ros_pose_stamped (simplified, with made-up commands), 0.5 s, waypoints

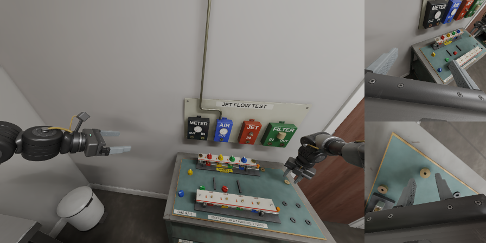R 457 -684 64, 0 1 -100, -85 -53 0, 41. L 536 180 387, 48 -73 -49, -83 -56 1, 110. Base. Camera 139 -13 720, 83 -11 -55, -14 -99 0
right_pose: {position: {x: 0.4573, y: -0.6842, z: 0.0644}, orientation: {x: -0.874, y: 0.486, z: 0.001, w: 0.003}}
right_gripper: {position: 0.0411}
left_pose: {position: {x: 0.5358, y: 0.1803, z: 0.3866}, orientation: {x: 0.764, y: -0.401, z: 0.444, w: 0.242}}
left_gripper: {position: 0.1100}
base: {forward: 0.0000, left: 0.0000, turn_left: 0.000}

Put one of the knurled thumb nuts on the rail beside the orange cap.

right_pose: {position: {x: 0.4577, y: -0.6850, z: 0.0302}, orientation: {x: -0.874, y: 0.485, z: 0.003, w: 0.001}}
left_pose: {position: {x: 0.5351, y: 0.1807, z: 0.3867}, orientation: {x: 0.764, y: -0.401, z: 0.444, w: 0.242}}
base: {forward: 0.0001, left: 0.0000, turn_left: 0.000}
